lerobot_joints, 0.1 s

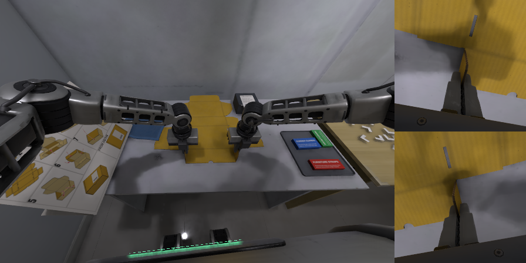R joints 82 47 -113 104 -104 63 -114, 405 -208 53, 1 1 -100, -7 -100 -1, 2. L joints 82 13 -111 86 83 -66 73, 420 17 52, 0 0 -100, -6 -100 0, 2. Torso joints 444. Base. Head -5 50. Camera 116 -8 544, 63 -6 -77, -9 -100 0
{"right_j1.pos": 82.4, "right_j2.pos": 46.6, "right_j3.pos": -113.1, "right_j4.pos": 104.3, "right_j5.pos": -103.5, "right_j6.pos": 63.3, "right_j7.pos": -114.1, "right_grip.pos": 2, "left_j1.pos": 81.5, "left_j2.pos": 12.8, "left_j3.pos": -111.5, "left_j4.pos": 86.4, "left_j5.pos": 82.6, "left_j6.pos": -66.2, "left_j7.pos": 73.1, "left_grip.pos": 2, "t1.pos": 443.7, "forward.pos": 0.0, "left.pos": 0.0, "turn_left.pos": 0.0, "pan.pos": -5.3, "tilt.pos": 50.4}

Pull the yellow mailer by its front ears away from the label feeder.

{"right_j1.pos": 82.1, "right_j2.pos": 48.6, "right_j3.pos": -114.3, "right_j4.pos": 110.3, "right_j5.pos": -106.7, "right_j6.pos": 64.0, "right_j7.pos": -108.9, "right_grip.pos": 0, "left_j1.pos": 82.5, "left_j2.pos": 14.1, "left_j3.pos": -113.5, "left_j4.pos": 93.1, "left_j5.pos": 80.8, "left_j6.pos": -65.3, "left_j7.pos": 78.8, "left_grip.pos": 0, "t1.pos": 444.3, "forward.pos": 0.0, "left.pos": 0.0, "turn_left.pos": 0.0, "pan.pos": -5.2, "tilt.pos": 50.3}
